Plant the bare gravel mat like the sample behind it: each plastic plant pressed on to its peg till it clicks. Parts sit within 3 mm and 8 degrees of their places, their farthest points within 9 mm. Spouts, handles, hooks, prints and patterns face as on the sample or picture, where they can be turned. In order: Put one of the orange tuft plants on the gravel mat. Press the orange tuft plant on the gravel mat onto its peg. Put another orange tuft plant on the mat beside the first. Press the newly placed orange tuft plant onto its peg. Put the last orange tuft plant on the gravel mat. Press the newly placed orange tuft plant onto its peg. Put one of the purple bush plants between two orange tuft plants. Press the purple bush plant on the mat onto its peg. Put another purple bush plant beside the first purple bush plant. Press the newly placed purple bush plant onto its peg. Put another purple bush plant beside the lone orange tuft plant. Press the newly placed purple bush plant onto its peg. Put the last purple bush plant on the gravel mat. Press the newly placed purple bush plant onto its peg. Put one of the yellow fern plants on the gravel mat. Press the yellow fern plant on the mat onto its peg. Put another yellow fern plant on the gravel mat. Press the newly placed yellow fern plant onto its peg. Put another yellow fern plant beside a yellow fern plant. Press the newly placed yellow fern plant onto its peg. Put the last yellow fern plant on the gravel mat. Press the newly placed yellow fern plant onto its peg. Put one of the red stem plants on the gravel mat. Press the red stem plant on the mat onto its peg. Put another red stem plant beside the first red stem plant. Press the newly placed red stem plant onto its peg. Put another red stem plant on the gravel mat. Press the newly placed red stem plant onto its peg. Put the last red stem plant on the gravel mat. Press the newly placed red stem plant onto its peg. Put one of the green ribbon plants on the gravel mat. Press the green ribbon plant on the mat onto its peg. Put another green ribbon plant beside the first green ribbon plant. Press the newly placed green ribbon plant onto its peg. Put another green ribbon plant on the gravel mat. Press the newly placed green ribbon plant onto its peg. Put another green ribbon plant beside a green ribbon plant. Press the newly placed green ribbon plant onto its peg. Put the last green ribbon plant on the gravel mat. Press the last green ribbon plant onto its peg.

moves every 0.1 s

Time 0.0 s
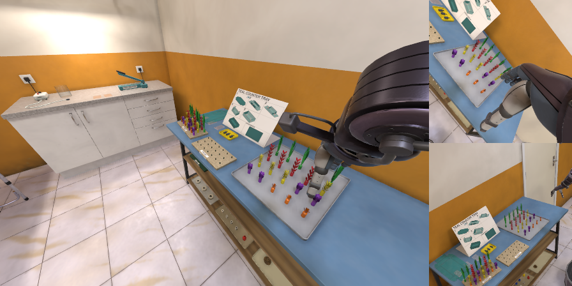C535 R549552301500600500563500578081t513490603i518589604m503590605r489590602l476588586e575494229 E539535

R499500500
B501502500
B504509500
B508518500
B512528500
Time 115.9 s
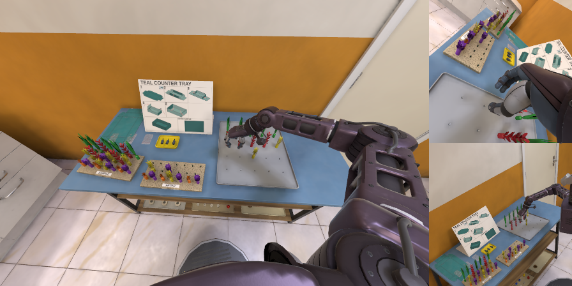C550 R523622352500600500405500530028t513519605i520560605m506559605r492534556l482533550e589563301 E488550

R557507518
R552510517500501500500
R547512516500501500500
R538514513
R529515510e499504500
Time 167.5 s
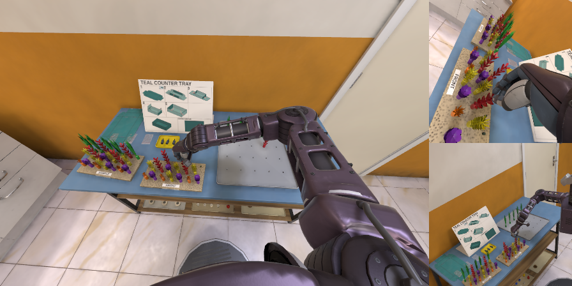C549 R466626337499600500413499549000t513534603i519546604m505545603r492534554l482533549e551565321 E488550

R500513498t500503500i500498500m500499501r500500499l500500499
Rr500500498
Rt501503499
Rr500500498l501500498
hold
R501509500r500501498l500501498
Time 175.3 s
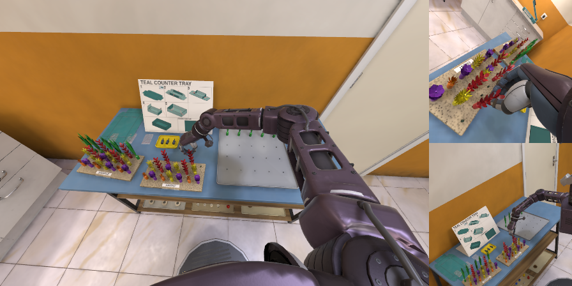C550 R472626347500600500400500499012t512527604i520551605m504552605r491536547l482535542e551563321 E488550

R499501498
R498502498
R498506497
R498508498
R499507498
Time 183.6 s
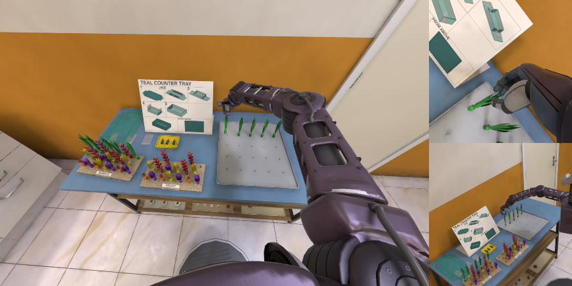C550 R514617401500600500477500597011t513528604i520552605m505553605r492534551l482533546e552555322 E488550

R456480475500489500500e497479501
R449483471500487500500t501510497r500500498l500501498e492482502
R447487470500487500500e488487502
R447490471500486500500e486491501
R447491471500486500500r500501498l500501498e482493502
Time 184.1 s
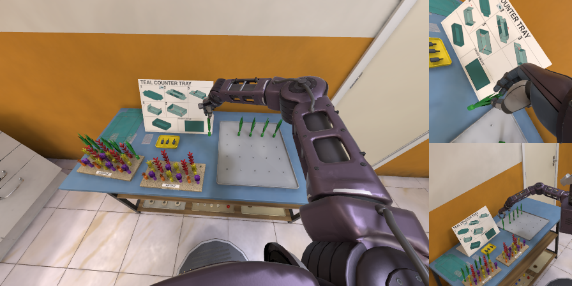C550 R489610388500600500456500590011t513528604i520551605m505552605r492534549l482534544e548547323 E488550

R446493470500486500500e477495503
R445494470499486500500e475496501
R446496470499486500500
R446497470500486501500r500501499
R447499470500487501500
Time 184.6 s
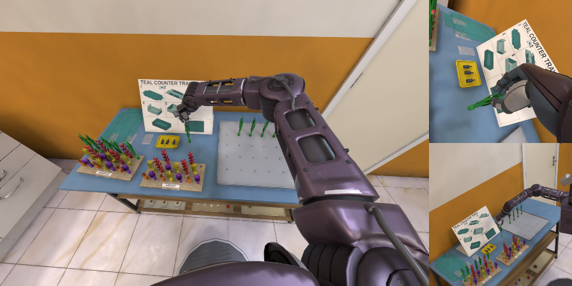C550 R464608374500600500437500578011t513528604i520551605m505552605r492535547l482535543e536545323 E488550

R446499470500486500500e465503498
R445501470500486500500e462504496
R446502471500487500500e461506494
R447505470500487500500e460509492
R449506472500487500500e462516490
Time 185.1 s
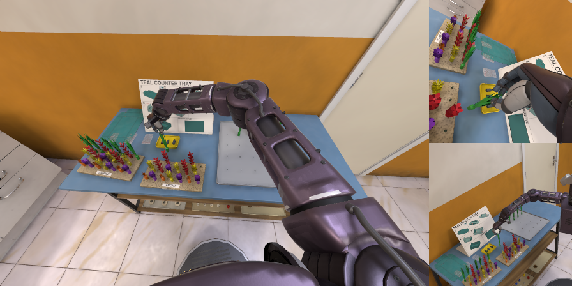C550 R438609360501600500421501561011t513528604i520551605m505552605r492535547l482535543e518548321 E488550

R454509474500488501500
R460511477500490501500e471529488
R469513483501492500500e476529487
R478516487501494500500e479527489
R488515493e488518492
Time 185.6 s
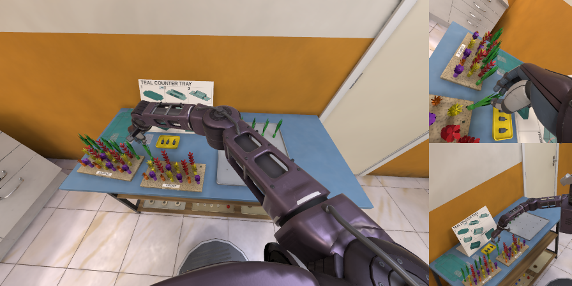C550 R422616352500600500413500549011t513528604i520551605m505552605r492535547l482535543e504560316 E488550

R495512496e494514496
hold
R500502499
hold
R500500499
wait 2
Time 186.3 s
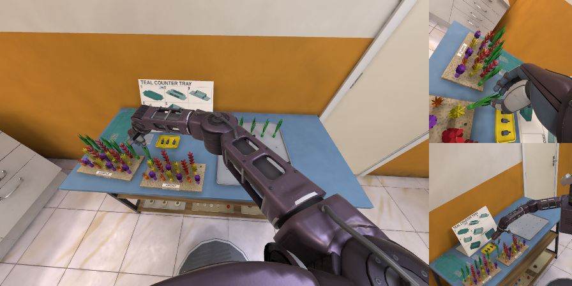C550 R421618352500600500413500549013t513527604i520551605m505553605r492535547l482535543e502564315 E488550

hold
R501499499
hold
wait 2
R500501500
R500503501
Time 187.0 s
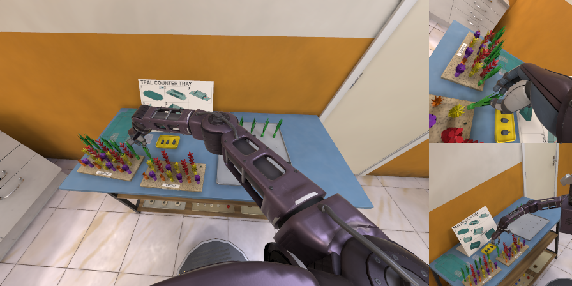C550 R421618352500600500413500549013t513527604i520551605m505553605r492535547l482535543e503564315 E488550

R500506500i499495499m500493497r499501500
R500508499
R500506499
hold
hold
hold
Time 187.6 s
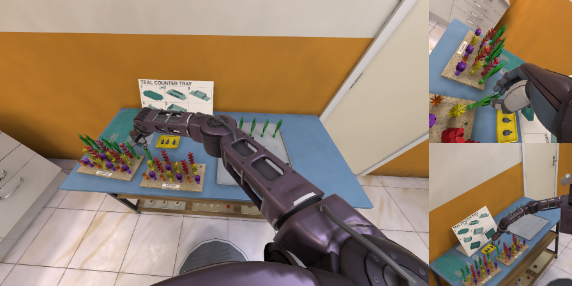C550 R421621352500600500413500549013t513527604i520552605m505553605r491536547l482535543e502566314 E488550

R500501498t500506498i500497499m500496498
R500502498t499500500i500499500m500499500
R500501497t500498500i500502500m500502500
R500498497t500496500i500505500m500504500
R500494498t500495500i500508500m500507500r500500501l500500501
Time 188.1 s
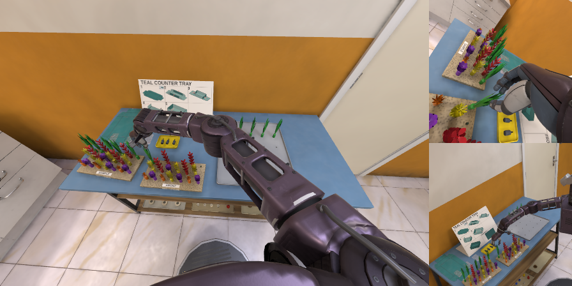C550 R421621352500600500413500549019t513523604i520555605m506556605r491536547l482535543e502566314 E488550

R500490499t499500500i500496500m500496500r501498509l501498508
R500485498t500501500i500495500m500496500
R501484497t500501500
R501487498i500494500m500495500
R500493498m500495500
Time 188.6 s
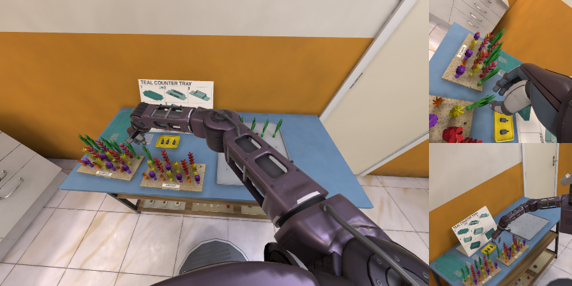C550 R421615351500600500413500549015t513523604i520550606m506552605r492534556l483533550e504562315 E488550

Rm500495500
R499500499t500504499i499498499m500499499
R500502499t501510498i499496498m500497498r500500498l500500498
R500504499t500505500i500499500m500499500r500499500l500499500
R500507499t500503501i500501501
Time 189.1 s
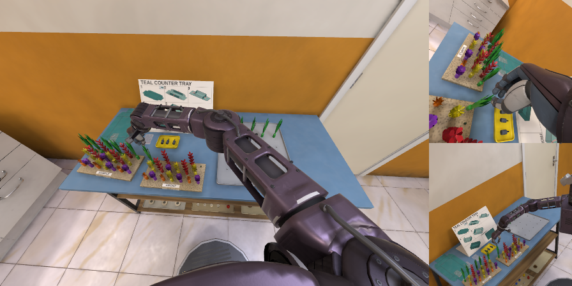C550 R421616351500600500413500549005t513529604i520545605m506547604r492534555l482533550e504563315 E488550

R500509499t499501501l500500501
R500512498m500501500
R500514498t500505499i500498499m500499501r500501499l500500499
R500514499t501507497i499495498m500499501r500500498l500500498
Rt501507498r500500497
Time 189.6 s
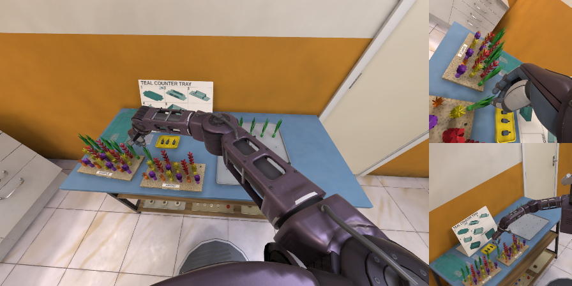C549 R421618352499600501413499549002t512529604i520545605m505542601r492534554l482533549e502565316 E488550

R500512500499500499500l500500498
Rr500500498l500500498
hold
R501508501
R501502501r499501499l500501499
R500495501t501505499i500498500m500504503
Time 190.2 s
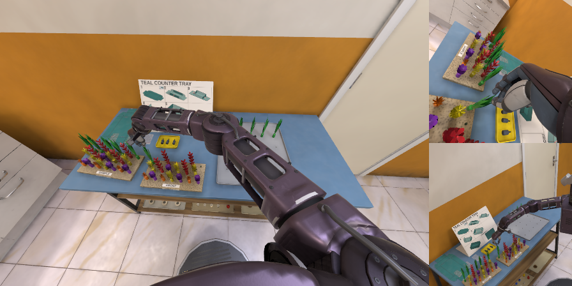C549 R421617351500600500413500549001t512531604i519545605m505542602r492534552l482533547e503564315 E488550

R500487500t501498500i501504500m500509503r500500501l500500501
R502480500t500490500i501512500m500514502r500500503l500499503
R505477500t500487501i500515500m500514501r500500504e506483506
R513477504500503500500t500490501r500500502
R526480510500506500500r500500501l501500501
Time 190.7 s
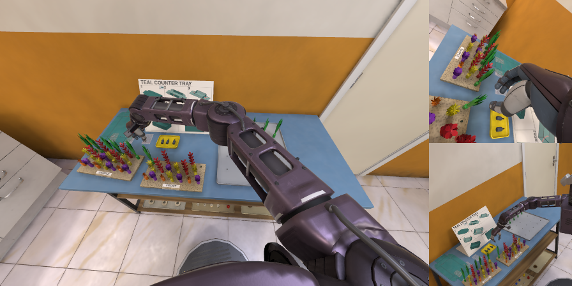C550 R425608353500600500414500551025t513521604i520559605m505559605r492534555l482533549e506558317 E488550

R539483517500509500500
R548486521500510500500
R552489523500511500500
R553492523500511500500
R554495523500512500500e544492506
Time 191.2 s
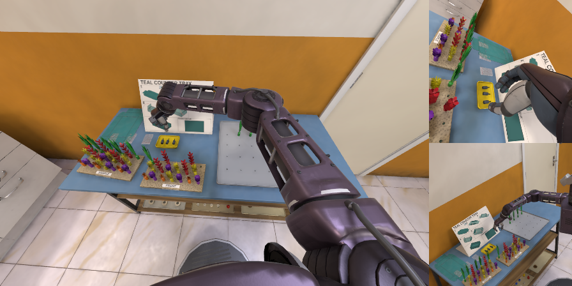C550 R448603363499600500424499565028t513519605i520560605m505559605r492534555l482533550e527554323 E488550

R554497523500512499500
R554498523500512499500
R553500523499511500500
R553500523500512500500
R554501523500512500500
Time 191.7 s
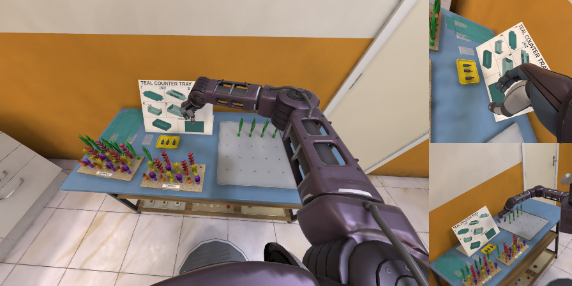C550 R475603375500600500439500579028t513519605i520560605m505559605r492534555l482533550e546553323 E488550

R554501523500512499500e532497495
R553502523500512499500
R553502524500512500500
R553504523500512500500
R554506524500512500500
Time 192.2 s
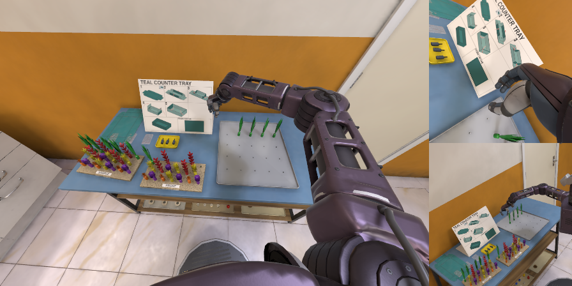C550 R501604386499600500456500590028t513519605i520560605m505559605r492534555l482533550e560553320 E488550

R553507523500511499500e517503494
R552508523500511499500e514501494
R550509522501511499500
R547511520501511500500
R542512518500510500500
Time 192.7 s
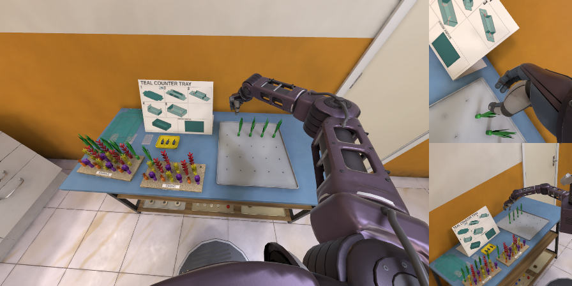C550 R526609398500600500473500596028t513519605i520560605m505559605r492534555l482533550e566556318 E488550

R535514514500508500500
R526515511500506499500
R517514507501504499500
R508512503
R503508500
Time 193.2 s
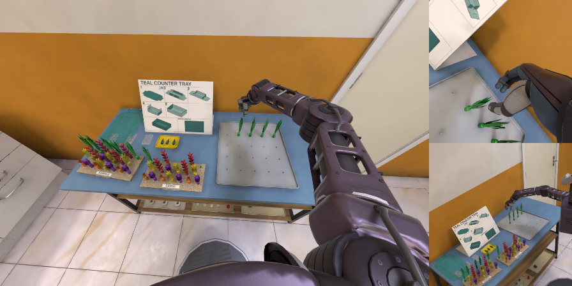C550 R536616402500600500481500598028t513519605i520560605m505559605r492534555l482533550e565560317 E488550

hold
R499500499
hold
hold
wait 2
R498499498
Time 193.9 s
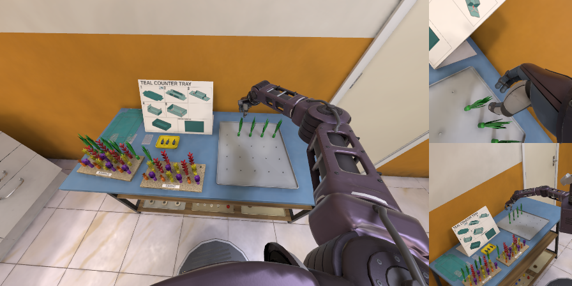C550 R536617402500600500481500598028t513519605i520560605m505559605r492534555l482533550e565561317 E488550

R498498498
hold
hold
hold
R499507499
R498515499
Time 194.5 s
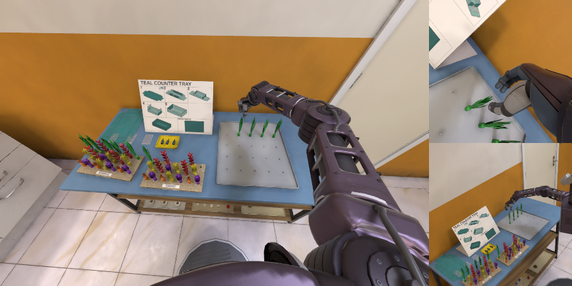C550 R536618402500600500481500598028t513519605i520560605m505559605r492534555l482533550e565561318 E488550

R498519498
R499517498t500506500i500495500m500495500
R500511499i500491500
R499507499t500506500i500496500m500495500
Rt500505500i500496500m500495500
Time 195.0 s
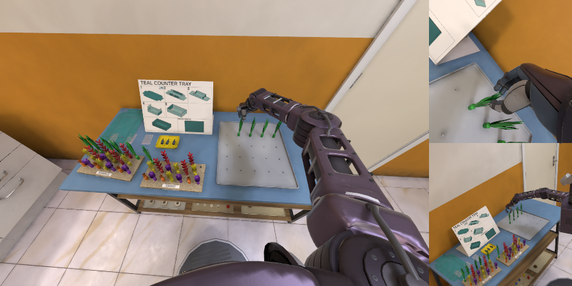C550 R536625402500600500481500598017t513524605i520554605m505554605r492534555l482533550e563565318 E488550

Rt500503499i500500499m500499500
Rt501507498i500497499m500498499r500500499l500500499
R499498499t501509497i500496499m500497498r500500497l500500498
R499491498
R497482497i499495499m500496498l501500498
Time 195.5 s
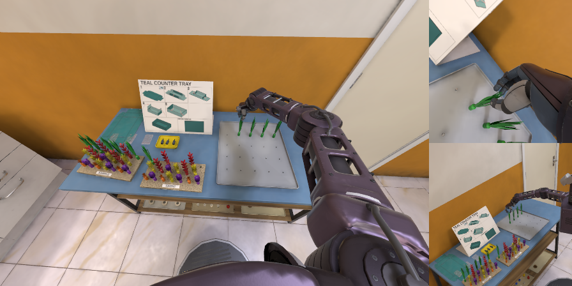C550 R536623402500600500481500598014t513527604i520553605m505554605r492534553l482533548e563565317 E488550

R489473493500499500500t500507498r500500498l501500498e508483500
R477469488500498500500m500496499r500500498e507478500
R464466481500497500500r500500498l500500498e506479500
R456466477500496500500t501509498m500496499r500500498l500500498e502482501
R451468475500496500500t501510497i499495498m500495498r500500498e497482502
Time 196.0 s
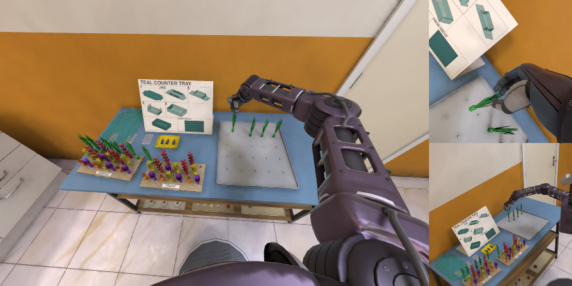C550 R522607395500600500476500597013t512527604i520552605m505553605r492534550l482533545e566555317 E488550

R449471474500495500500t501511497r500500498l500501498
R448473473499495500500i499494499r500501498
R448475473499495500500t502511497m499494498
R447476473500495501500l500501499
R446478472500495500500t502511497i500493498r499501499e477486506
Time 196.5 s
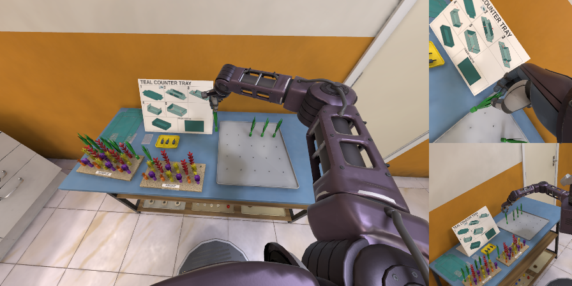C550 R497595383500600500469500595011t513528604i519552605m505552605r492534548l482534543e560548320 E488550

R446479472500495500500e473485506
R446481472500495500500t501510497i499494498l500501500e469485506
R446483472499494500500t501512496i499494498r500501499
R445483472499494500500t501508498i499496499m500497499
R445486472500495501500
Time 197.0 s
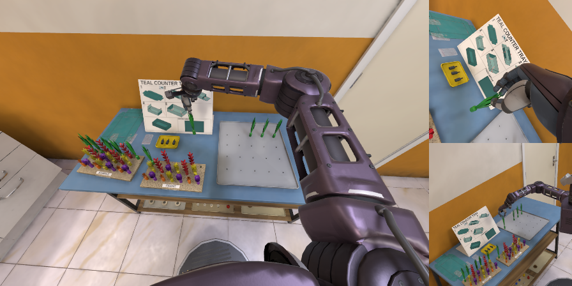C550 R470587370500600500460501592011t513528604i520551605m505552605r491536547l482535543e545542323 E488550

R443488471500495501500
R444491471500494500500
R444494471500494500500e455494496
R445500472501495500500e455496493
R447506473501495500500
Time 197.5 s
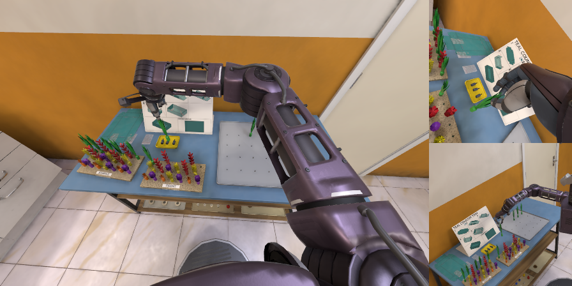C550 R444585357500600500452500588012t513527604i520551605m505552605r491536547l482535543e524540322 E488550

R455516476500496500500
R465524481500497501500
R479534488500498501500
R490542494
R497547497
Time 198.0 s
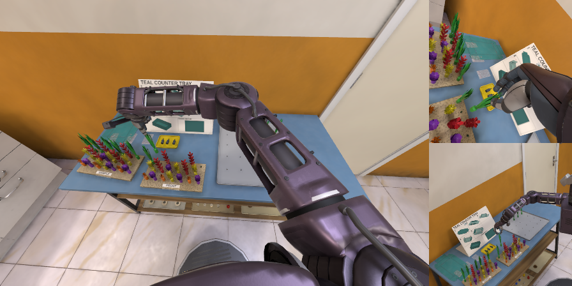C550 R431600350500600500449500586012t513527604i520551605m505552605r491536547l482535543e511548319 E488550

R499547498e499545498
R500540499e498540498
R501533499
R500523499i499495498
R500515499e500514497
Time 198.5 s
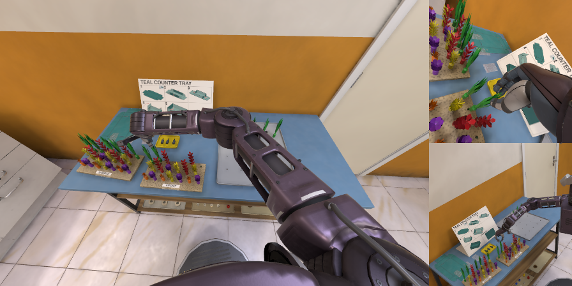C550 R431616350500600500449500586013t513527605i520552605m505553605r491536547l482535543e510563318 E488550

R500508499
hold
R500500499
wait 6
R500501498
R500503497
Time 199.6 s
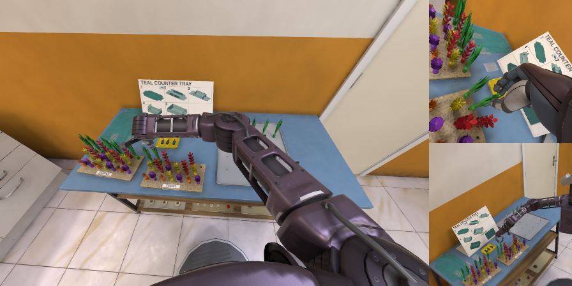C550 R431618350500600500449500586013t513526605i520552605m505553605r491536547l482535543e510566318 E488550

R500506497
R500508498
R500506499
hold
R500500499
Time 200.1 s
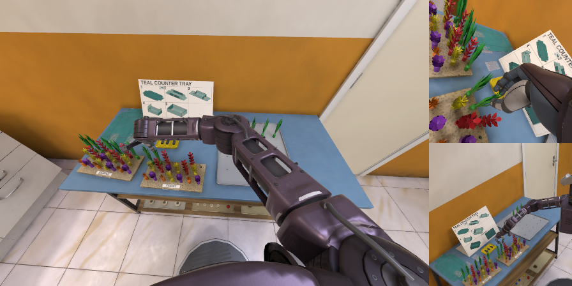C550 R431621350500600500449500586013t513526605i520552605m505553605r491536547l482535543e510567317 E488550

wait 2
R500500499t500505499i499497499m500497499
R500501500t500501500i500499500m500499500
Rt500498500i500502500m500502500
R500499500t500496500i500504500m500505500
R500495499t500493500i500508500m500508500r500500501l500500501
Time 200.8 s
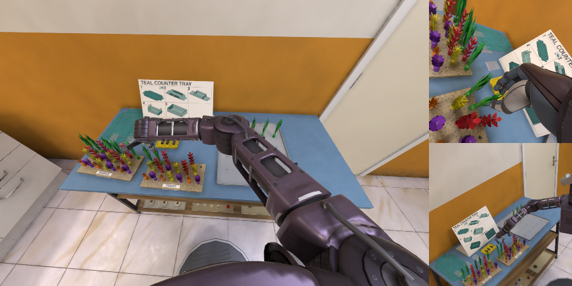C550 R431621350500600500449500586019t513523605i520554605m505556605r491536547l482535543e510568317 E488550

R500489499t500505500i500496500m501496500r500498509l501498507
R500485498t500508499i500496500m501495500
R500484497t500508499
R500488497t500506500i500494500m500494500
R500493498m500495500
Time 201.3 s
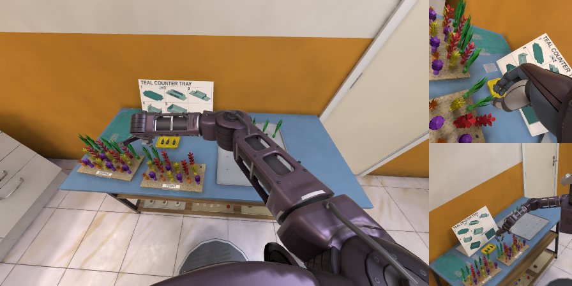C550 R431615350500600500449500586008t513530605i520550606m506551606r492534555l482533550e511565318 E488550

Rt500503500m500494500
R500500499t500506498i499497499m500496499
R500502499t500501500i500499500m500498500
R500504499t500499500
R500507499
